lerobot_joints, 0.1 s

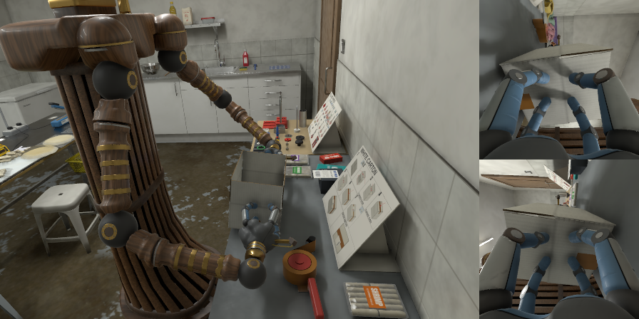R joints 93 29 -96 82 119 -91 123, 512 -207 885, 1 100 -1, -69 0 -73, 61, tips 0 -40 179, 40 -1 179, 0 41 179, -40 0 179. L joints 74 55 -125 88 159 -59 99, 512 107 886, 0 -100 0, 69 0 73, 60, tips 0 40 179, 40 0 179, 0 -39 179, -39 0 178. Torso joints 411. Base. Camera 629 -1102 1544, -18 88 -43, 98 17 -7
{"right_j1.pos": 93.5, "right_j2.pos": 29.2, "right_j3.pos": -96.5, "right_j4.pos": 82.3, "right_j5.pos": 118.8, "right_j6.pos": -91.1, "right_j7.pos": 123.3, "right_grip.pos": 31, "right_thumb_x.pos": 0.0, "right_thumb_y.pos": -40.3, "right_thumb_z.pos": 178.9, "right_index_x.pos": 40.5, "right_index_y.pos": -0.8, "right_index_z.pos": 179.3, "right_middle_x.pos": 0.1, "right_middle_y.pos": 40.5, "right_middle_z.pos": 178.9, "right_ring_x.pos": -39.8, "right_ring_y.pos": -0.3, "right_ring_z.pos": 178.7, "left_j1.pos": 74.3, "left_j2.pos": 54.5, "left_j3.pos": -124.7, "left_j4.pos": 88.2, "left_j5.pos": 159.4, "left_j6.pos": -58.9, "left_j7.pos": 98.8, "left_grip.pos": 31, "left_thumb_x.pos": 0.0, "left_thumb_y.pos": 40.2, "left_thumb_z.pos": 178.8, "left_index_x.pos": 39.7, "left_index_y.pos": 0.4, "left_index_z.pos": 179.0, "left_middle_x.pos": -0.2, "left_middle_y.pos": -39.2, "left_middle_z.pos": 178.7, "left_ring_x.pos": -39.5, "left_ring_y.pos": 0.4, "left_ring_z.pos": 178.5, "t1.pos": 410.8, "forward.pos": 0.0, "left.pos": 0.0, "turn_left.pos": 0.0}

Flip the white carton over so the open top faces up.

{"right_j1.pos": 91.6, "right_j2.pos": 28.9, "right_j3.pos": -96.2, "right_j4.pos": 79.6, "right_j5.pos": 118.8, "right_j6.pos": -91.3, "right_j7.pos": 122.7, "right_grip.pos": 32, "right_thumb_x.pos": 0.0, "right_thumb_y.pos": -40.3, "right_thumb_z.pos": 178.8, "right_index_x.pos": 40.7, "right_index_y.pos": -2.0, "right_index_z.pos": 180.1, "right_middle_x.pos": -0.3, "right_middle_y.pos": 41.6, "right_middle_z.pos": 179.3, "right_ring_x.pos": -40.3, "right_ring_y.pos": -0.3, "right_ring_z.pos": 178.4, "left_j1.pos": 74.7, "left_j2.pos": 51.9, "left_j3.pos": -123.6, "left_j4.pos": 86.0, "left_j5.pos": 156.2, "left_j6.pos": -60.2, "left_j7.pos": 101.6, "left_grip.pos": 31, "left_thumb_x.pos": 0.0, "left_thumb_y.pos": 39.8, "left_thumb_z.pos": 178.5, "left_index_x.pos": 40.2, "left_index_y.pos": -0.1, "left_index_z.pos": 178.5, "left_middle_x.pos": -0.3, "left_middle_y.pos": -39.9, "left_middle_z.pos": 179.3, "left_ring_x.pos": -39.0, "left_ring_y.pos": 1.3, "left_ring_z.pos": 178.7, "t1.pos": 411.5, "forward.pos": 0.1, "left.pos": 0.0, "turn_left.pos": 0.0}
